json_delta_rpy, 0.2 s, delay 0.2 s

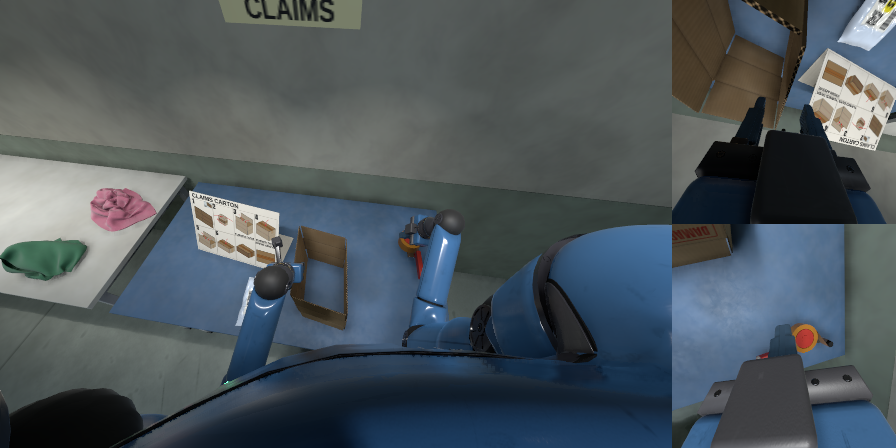R 461 -346 277, 41 18 -90, 89 -31 34, 0. L 412 62 301, 52 -12 -85, 22 98 -1, 51. Base. Head -12 56. Camera 99 -15 980, 55 -12 -83, -21 -98 0

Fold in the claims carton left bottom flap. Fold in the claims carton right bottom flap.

{"right": {"position": {"x": 15.7, "y": 25.8, "z": 2.4}, "rotation": {"roll": 2.6, "pitch": -2.1, "yaw": -0.1}}, "left": {"position": {"x": 11.7, "y": -3.7, "z": 13.3}, "rotation": {"roll": -4.3, "pitch": 2.4, "yaw": 8.3}, "grip": 0.74}}
